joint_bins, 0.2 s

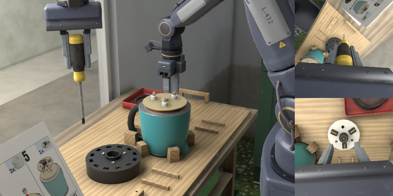R joints -24 54 -38 81 12 51 -8, 557 -200 116, 0 0 -100, -1 -100 0, 52. L joints -23 31 -46 61 3 90 107, 518 335 379, -1 0 -100, 82 57 -1, 29. Torso joints 580. Base. Camera -36 1041 652, 45 -81 -38, -88 -48 -2

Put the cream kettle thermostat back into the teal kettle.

134 137 133 129 130 117 126 120 128 128 128 128 128 128 128 0 128 128 128 128
